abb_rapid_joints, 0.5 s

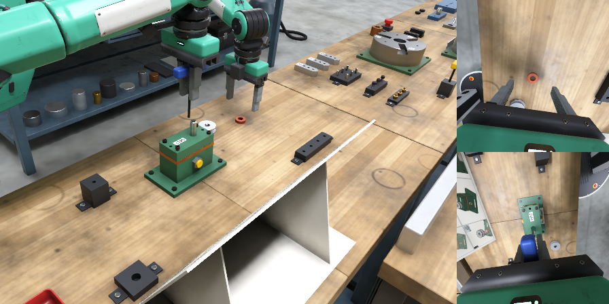R joints 106 -6 -86 62 -77 99 -8, 599 151 205, 1 0 -100, -98 21 -1, 17. L joints 116 59 -120 94 102 -81 -73, 604 419 67, 0 0 -100, 97 -23 0, 80. Torso joints 533. Camera 985 -468 580, -34 74 -58, 88 46 7
T_ROB_R: MoveAbsJ [105.8,-6.2,-86.1,62.2,-77.5,99.0,-7.9], vmax, fine, tool0;
T_ROB_R: g_MoveTo 17.1;
T_ROB_L: MoveAbsJ [115.7,59.2,-120.4,93.9,102.1,-81.1,-73.2], vmax, fine, tool0;
T_ROB_L: g_MoveTo 80.0;
Set_torso [533.4];

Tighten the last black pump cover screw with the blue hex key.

T_ROB_R: MoveAbsJ [103.7,-2.9,-83.2,65.7,-80.3,100.8,-66.2], vmax, fine, tool0;
T_ROB_R: g_MoveTo 0.0;
